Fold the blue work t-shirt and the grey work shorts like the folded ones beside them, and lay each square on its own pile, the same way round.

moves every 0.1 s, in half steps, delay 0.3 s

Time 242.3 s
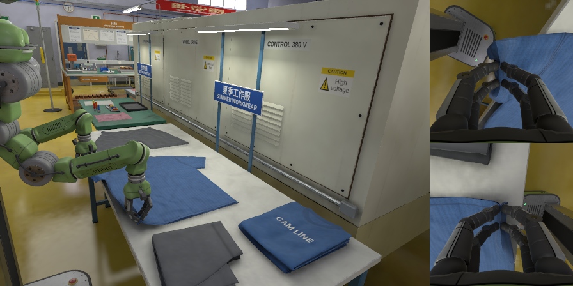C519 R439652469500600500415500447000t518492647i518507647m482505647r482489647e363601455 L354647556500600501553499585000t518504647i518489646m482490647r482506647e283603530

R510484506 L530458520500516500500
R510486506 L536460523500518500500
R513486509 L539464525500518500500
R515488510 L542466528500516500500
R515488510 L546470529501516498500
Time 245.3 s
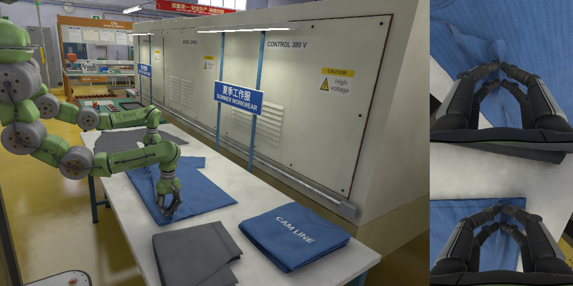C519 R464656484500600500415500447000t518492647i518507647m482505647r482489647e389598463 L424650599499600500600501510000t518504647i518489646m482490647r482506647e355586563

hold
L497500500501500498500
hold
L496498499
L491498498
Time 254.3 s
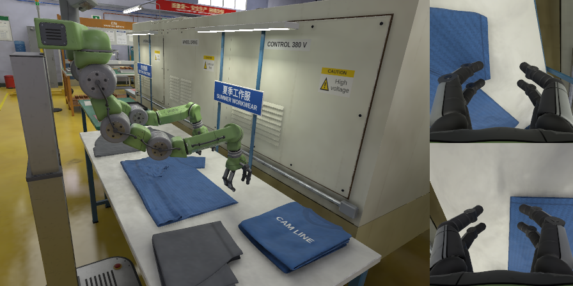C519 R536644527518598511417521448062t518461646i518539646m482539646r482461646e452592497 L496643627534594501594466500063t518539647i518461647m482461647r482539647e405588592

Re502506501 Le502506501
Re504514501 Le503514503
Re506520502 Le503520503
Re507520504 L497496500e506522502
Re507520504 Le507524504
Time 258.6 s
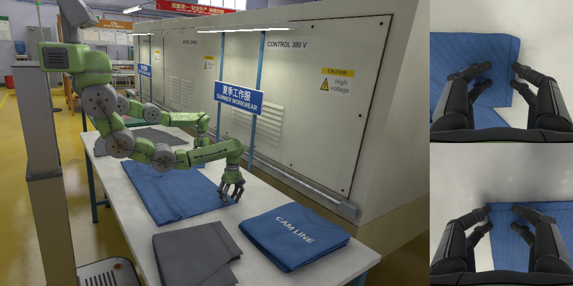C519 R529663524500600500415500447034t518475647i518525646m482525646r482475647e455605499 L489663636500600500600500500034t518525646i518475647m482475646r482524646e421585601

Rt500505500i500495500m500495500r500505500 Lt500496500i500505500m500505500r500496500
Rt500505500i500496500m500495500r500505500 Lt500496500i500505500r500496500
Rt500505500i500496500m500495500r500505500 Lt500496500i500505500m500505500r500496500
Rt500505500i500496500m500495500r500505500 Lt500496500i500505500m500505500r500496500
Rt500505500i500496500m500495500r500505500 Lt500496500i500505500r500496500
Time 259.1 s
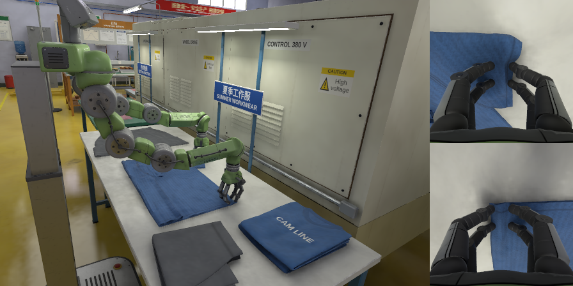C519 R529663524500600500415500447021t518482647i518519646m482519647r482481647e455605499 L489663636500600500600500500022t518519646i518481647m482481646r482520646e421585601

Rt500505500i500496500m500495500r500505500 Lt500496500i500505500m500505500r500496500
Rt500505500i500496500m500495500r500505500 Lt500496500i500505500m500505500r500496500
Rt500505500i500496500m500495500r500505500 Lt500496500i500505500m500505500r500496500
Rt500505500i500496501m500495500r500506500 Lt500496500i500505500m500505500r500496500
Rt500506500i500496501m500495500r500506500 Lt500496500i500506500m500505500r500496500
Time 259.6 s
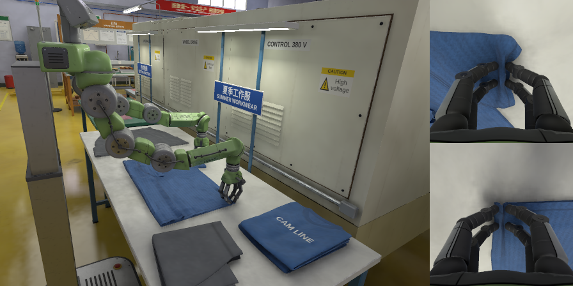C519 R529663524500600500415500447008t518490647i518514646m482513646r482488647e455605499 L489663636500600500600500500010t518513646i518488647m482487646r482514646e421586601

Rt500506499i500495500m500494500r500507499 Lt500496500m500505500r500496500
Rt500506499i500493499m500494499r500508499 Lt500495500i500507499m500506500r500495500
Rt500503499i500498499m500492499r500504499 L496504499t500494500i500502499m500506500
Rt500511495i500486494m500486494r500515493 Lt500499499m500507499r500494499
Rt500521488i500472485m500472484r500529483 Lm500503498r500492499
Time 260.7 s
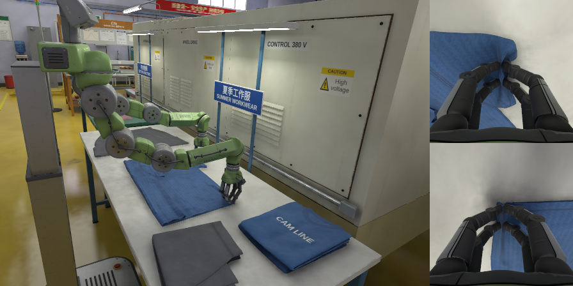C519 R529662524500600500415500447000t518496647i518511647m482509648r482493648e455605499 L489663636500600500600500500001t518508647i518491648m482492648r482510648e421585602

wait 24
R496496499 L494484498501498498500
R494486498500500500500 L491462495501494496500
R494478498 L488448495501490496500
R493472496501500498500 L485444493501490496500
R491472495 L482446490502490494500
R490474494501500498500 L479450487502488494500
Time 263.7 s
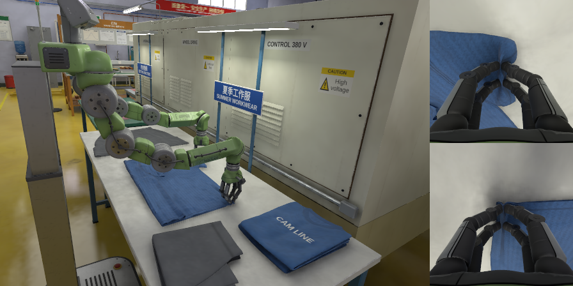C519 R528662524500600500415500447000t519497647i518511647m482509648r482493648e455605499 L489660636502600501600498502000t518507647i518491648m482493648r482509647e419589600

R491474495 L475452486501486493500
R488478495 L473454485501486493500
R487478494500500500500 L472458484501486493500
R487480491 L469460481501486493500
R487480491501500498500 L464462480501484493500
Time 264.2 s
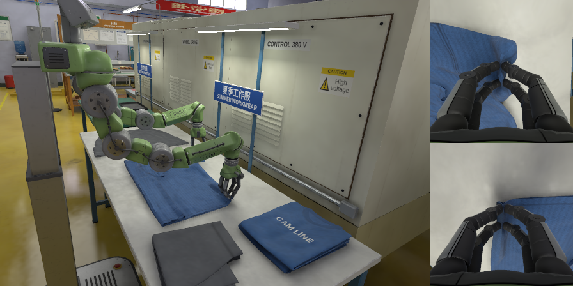C519 R527655523501600501415502447000t519497647i518511647m482509648r482493648e453604498 L485646634507600503599492513000t518507647i518491648m482493647r482510647e412594597

R484482491 L463464479504484493500
R482482490501500498500 L461466477504484493500
R482484490 L460470476502482491500
R484486489 L456474475502482491500
R482488490501500498500 L454478474502482491500
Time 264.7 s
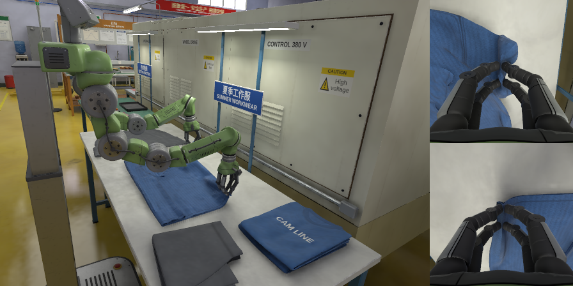C519 R524650521502600502415503447000t519497647i518511647m482509648r482493648e450604497 L477636629515599506595484526000t518507647i518491648m482493647r482510647e402599592

R481490489 L454482474502480491500
R479492487 L454486474502480491500
R482492487 L452490472502482491500
R481494489501500498500 L452494472502482491500
R481498489 L452498472498480496500
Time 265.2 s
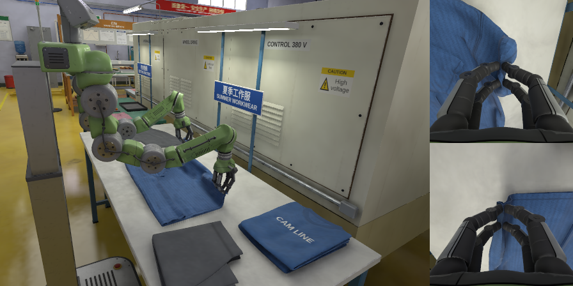C519 R519647519504600503415505448000t519497647i518511647m482509648r482493648e446605495 L466629623522597512588475540000t518507647i518491647m482494647r482510647e391605585

R481498489500500497500 L454500474496480502500
R481500489 L455504472495480506500
R481502489 L455508472495482506500
R481504489501500498500 L456512475493482505500
R481506489 L457514476493482505500
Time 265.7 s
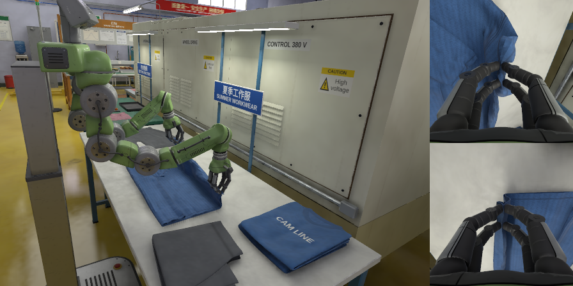C519 R515646515505600503415506448000t519497647i518511647m482509648r482493648e441606493 L454627616525596516578470555000t517507647i518491647m482494647r482510647e379609579

R481508489 L458518475495482506500
R484508489501500498500 L460522476495482506500
R485510490 L463526479495482506500
R484512491 L463528479493484505500
R484514491 L466532481495484503500
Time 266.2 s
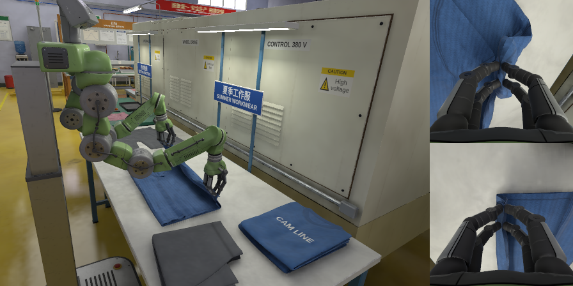C519 R510647513506600504415507448000t519497647i518511647m482509648r482493648e435609491 L442631609518597515569477569000t517507647i518491647m482494647r482510647e371610574

R487516491501500498500 L469534481496484505500
R488516492 L472536484496486505500
R488518495 L473538485495486503500
R490518494501500498500 L479540487495486503500
R491518495 L482540490496488505500
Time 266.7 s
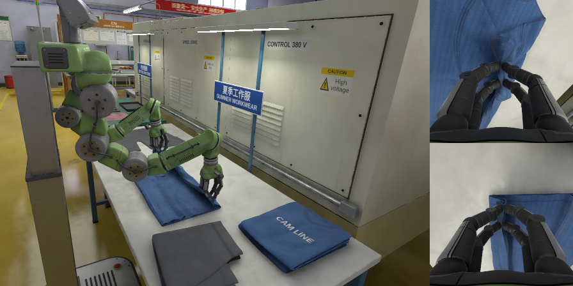C519 R507651510507600505415509448000t519497647i518511647m482509648r482493648e431612489 L433639604511598513558483579000t517507647i518491647m482494647r482510647e363614571

R493518496 L484542491497488503500
R494520498 L485544493497490503500
R494520498500500497500 L491546495497490503500
R497518497 L494542498497492500500
R497512497 L497526497
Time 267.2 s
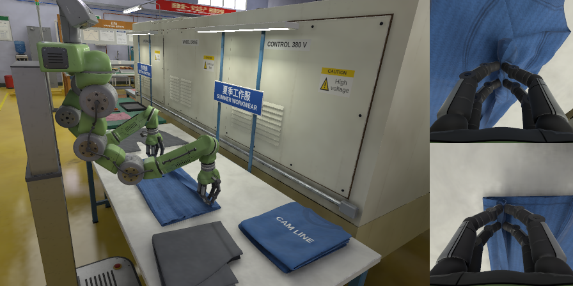C519 R504656509508600505415510448000t519497647i518511647m482509648r482493648e427615488 L428649601507599511549487586000t517507647i518491648m482494647r482510647e358619569

L498508499500498500500
R497500500
hold
Rt500527482i500460474m500462473r500540471 Lt502473483i500539473m500539472r500462474
Rt500514490i500474484m500475484r500526483 Lt501486491i500526484m500525484r500475485
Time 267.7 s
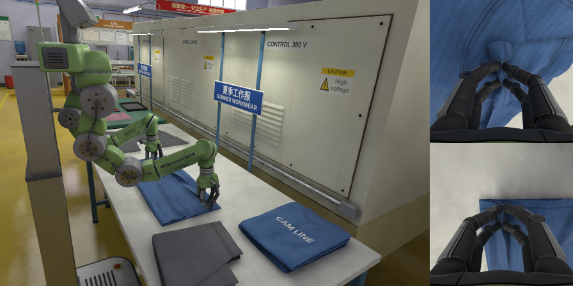C519 R504660509509599505415511448000t519497647i518511647m482509648r482493648e426617488 L426658600505599509545489589000t517507647i518491648m482494647r482509647e356623568

R498498499499500502500t500486499i500503497m500505497r500494496 L497500500497500500500t501511499i500495497m500493497r500505497
Rt500469500i500525499m500527499r500471499 Lt501530500i500473499m500470499r500527499
R498498499500500503500t500469501i500531500m500533500r500466499 L497498500497500500500t501531501i500467500m500465500r500531500
R497500500499500504500t500473500m500530501r500470500 L500498500499500502500t501525500m500469501r500529501
Rt500489499i500513500m500513500r500487499 L500498500497500503500t500509500i500487500m500486500r500513500
R497498500497498503500i500503500r500497500 L498498499496500502500t500502500m500497500r500503500
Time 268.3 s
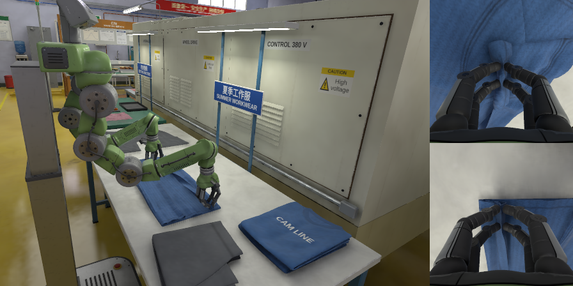C519 R504660509508600505415510448012t519485646i518513645m482513645r482488645e426616488 L426658600504600508545491589013t518516646i518488645m482488645r482514645e356622568

Rm500499500
R498496499497500503500 L497498500497500500500
L499498502496500502500
R498498499497500503500
R497500497497500503500 L498500499496500502500
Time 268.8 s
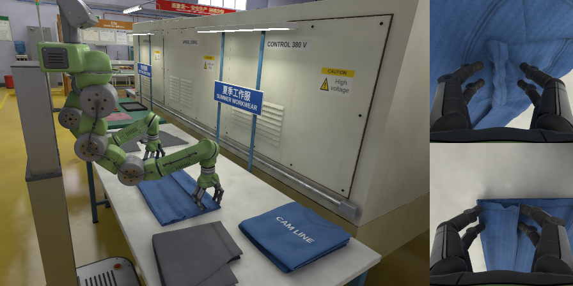C519 R504660509505600503415506447063t519461646i518539646m482540646r482460646e427615488 L426658600503600506545494589063t518539647i518461647m482460647r482540647e358622569

R497498500497500503500
R497498500e504500501 L499498502496500502500e503488503
R498498499499500502500e502504501 Le502486501
R497498497497500503500
L497500497499500502500
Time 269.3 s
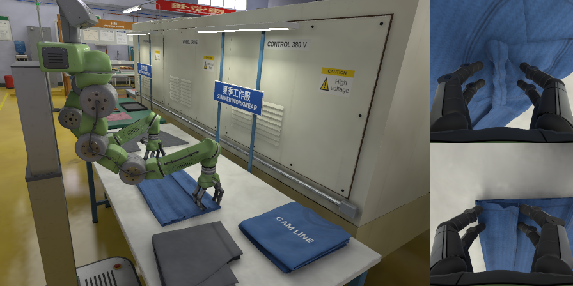C519 R503660508502600501415503447063t519461646i518539646m482539646r482461646e429614489 L426658600501600503545497589063t518539647i518461647m482461647r482539647e359621569

R497498500499500502500
hold
hold
L500500500498500499500
hold
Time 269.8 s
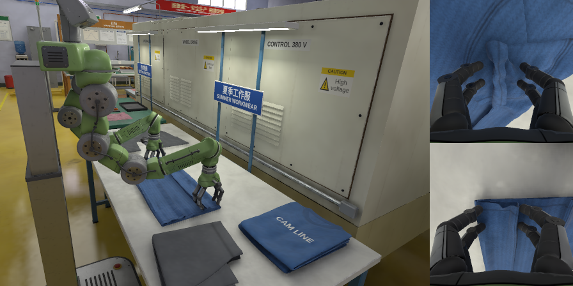C519 R503659508501600500415500447062t519461646i518539646m482539646r482461646e430614489 L426658600500600501545499589063t518539647i518461647m482461647r482539647e359619570

hold
hold
R497496497500500503500 L497500497496500502500
R495494496498500506500 L495502496490500505500
R493492496495500506500 L495502493489500507500
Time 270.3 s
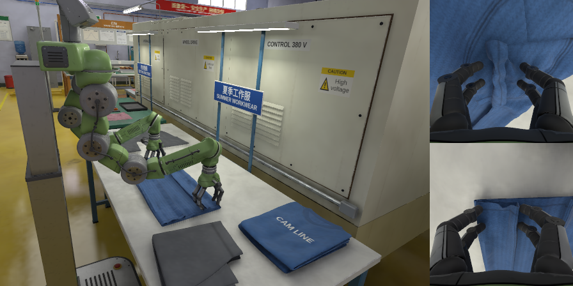C519 R503659508500600500415500447062t519461646i518539646m482539646r482461646e430614489 L426658600500600500545500589063t518539647i518461647m482461647r482539647e360619570

R491492495496500505500 L493502489489500507500
R490494494496500505500 L490500484492500503500
R487496491498500506500 L488498480493500502500
R484496491 L485498474493500502500
R482496490497500503500 L484498470495500503500
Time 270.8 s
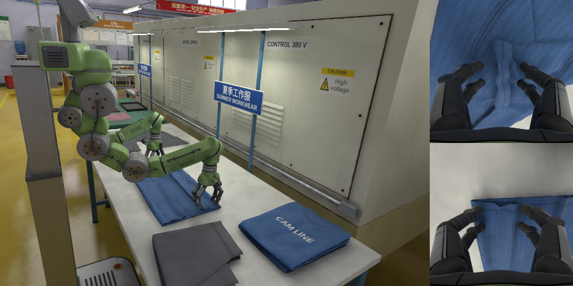C519 R502658507496600497415495447062t519461646i518539646m482539646r482461646e431612490 L425658598496600492545509589063t518539647i518461647m482461647r482539647e361617571

R481498489496500505500 L484498470496500502500
R481496489 L484498470496500502500
R484496489499500502500 L484498470496500502500
R484496489499500502500 L485496469
R482496490 L485496469
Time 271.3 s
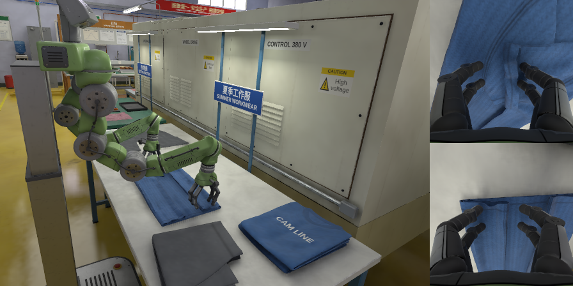C519 R497658505492600495415491448062t519461646i518539646m482539646r482461646e430611489 L422658591494599487544514589063t518539647i518461647m482461647r482539647e358616569

R482494490 L484498470
R482494490 L485496471
R485494490 L485494474500500500500
R485490490503500497500 L488490477505500497500
R485484493505500494500 L490486478512500495500
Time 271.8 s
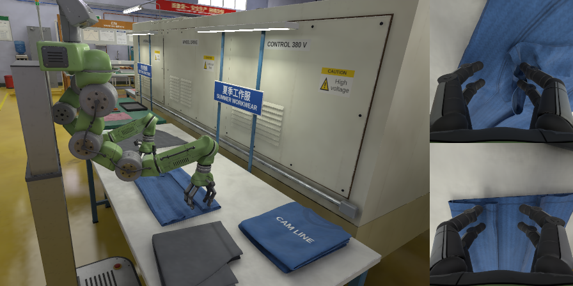C519 R493657502491599494415490448062t519461646i518539646m482539646r482461646e426611488 L418657583493599486544515588063t518539647i518461647m482461647r482539647e353615567

R485476493505500491500 L488478480515500492500
R487470491505500491500 L489472482515500492500
R488466492504500493500 L490468484515500492500
R490464494505500494500 L493466486514500493500
R493476496 L495478493508500497500
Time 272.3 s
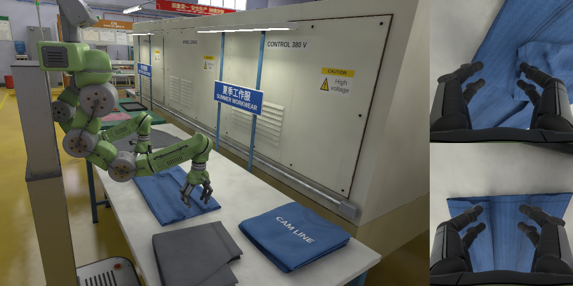C519 R490653500496600497415495447062t519461646i518539646m482539646r482461646e420611486 L415653578498600495545505589063t518539647i518461647m482461647r482539647e346616566

R496490499501500498500 L497492497
hold
R500500500
hold
hold
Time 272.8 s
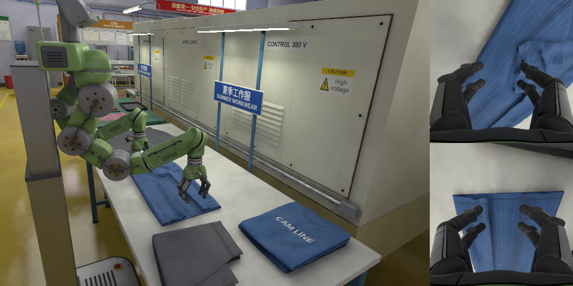C519 R488647499500600500415500447062t519461646i518539646m482539646r482461646e417609485 L414648576502600503545496589063t518539647i518461647m482461647r482539647e342614566

B499500497
B498501490
B496502478
B494503466
B492505454
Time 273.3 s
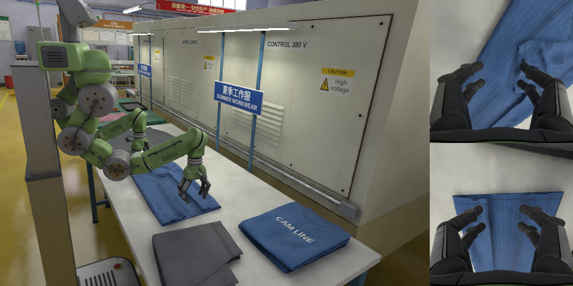C519 R488647498500600500415500448062t519461646i518539646m482539646r482461646e416609485 L414648575502600503545497589063t518539647i518461647m482461647r482539647e342614566

B490506445
L497498500 B489507436
B488507430
B487508425
B487508422
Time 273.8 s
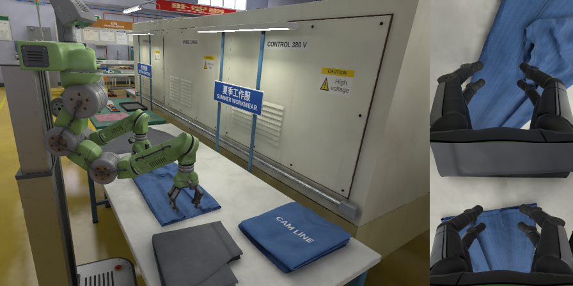C519 R480647479500600500408500462062t519461646i518539646m482539646r482461646e408609478 L418648567502600503558497581063t518539647i518461647m482461647r482539647e345614569

B487508420
B487508420
B486508422
B487508425
B488507432
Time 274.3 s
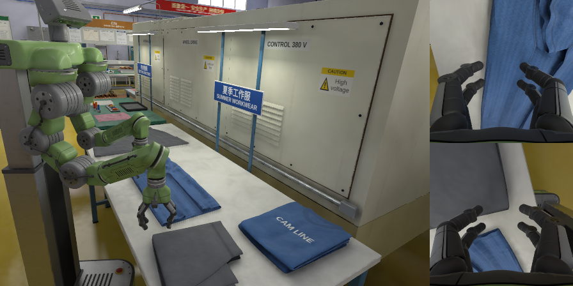C519 R457647449500600500401500489062t519461646i518539646m482539646r482461646e388609468 L423648550503600502579497562063t518539647i518461647m482461647r482539647e353614572

B490506440
B491505449
B493504458
B495503469
B497502481
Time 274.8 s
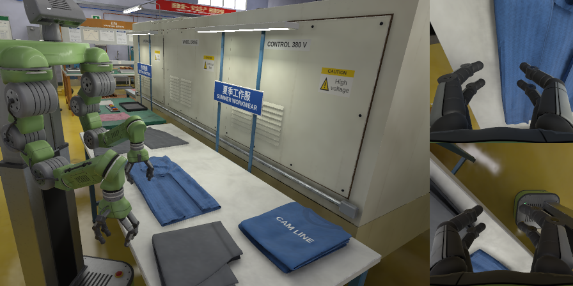C519 R430647428500600500401500514062t519461646i518539646m482539646r482461646e368609463 L422648535503600501592497540063t518539647i518461647m482461647r482539647e361614573

B498501492
hold
hold
hold
R500500503 L500500500t500499500i500501500
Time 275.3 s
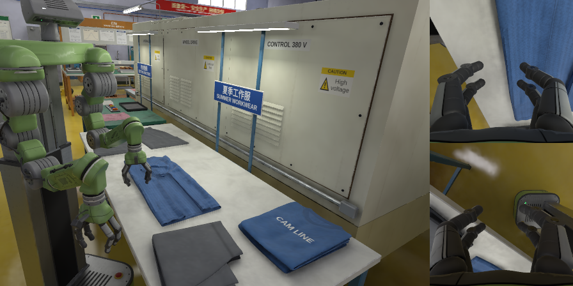C519 R421647423500600500402500522062t519461646i518539646m482539646r482461646e360609463 L421648530503600501595497532063t518539647i518461647m482461647r482539647e364614573

R505500510500504500500t500505500i500495500m500495500r500505500 L513500498500506500500t500495500i500505500m500505500r500495500
R510500519500508500500 L525500495500512500500e516492485
R515500526500510500500i500495500m500495500r500505500 L535498493500516500500t500495500i500505500m500505500r500495500
R519500530500510500500t500505500i500495500m500495500r500505500 L539500494500518500500t500495500i500505500m500505500r500495500
R522500532500512500500i500495500m500495500r500505500 L545500491500520500500t500495500i500505500m500505500r500495500
